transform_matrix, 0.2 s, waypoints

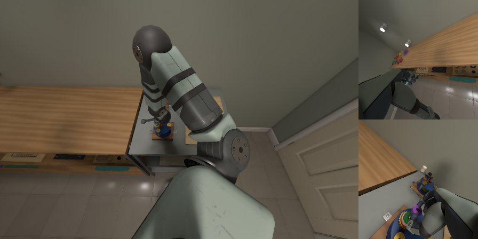R 449 -305 138, 20 18 -96, 67 -74 1, 9, tips 15 23 91, 15 54 92, 5 37 57, -8 35 50. L 511 278 422, 0 0 -100, -100 0 0, 81, tips 13 10 103, 18 -89 104, 3 -89 105, -11 -90 102. Base. Head -54 55. Camera 96 -58 733, 33 -46 -82, -81 -59 0
right matrix: 0.711 0.674 0.202 0.449 0.650 -0.739 0.177 -0.305 0.268 0.006 -0.963 0.138; gripper: 0.009; thumb: 0.015 0.023 0.091; index: 0.015 0.054 0.092; middle: 0.005 0.037 0.057; ring: -0.008 0.035 0.050
left matrix: 0.000 -1.000 -0.002 0.511 -1.000 0.000 0.000 0.278 0.000 0.002 -1.000 0.422; gripper: 0.081; thumb: 0.013 0.010 0.103; index: 0.018 -0.089 0.104; middle: 0.003 -0.089 0.105; ring: -0.011 -0.090 0.102
base: 0.000 0.000 0.000
head: -0.945 0.961

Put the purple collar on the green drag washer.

right matrix: 0.710 0.674 0.204 0.449 0.650 -0.739 0.176 -0.305 0.269 0.008 -0.963 0.132; gripper: 0.006; thumb: 0.015 0.025 0.090; index: 0.016 0.051 0.091; middle: 0.005 0.037 0.056
left matrix: 0.000 -1.000 -0.003 0.511 -1.000 0.000 0.000 0.278 0.000 0.003 -1.000 0.422
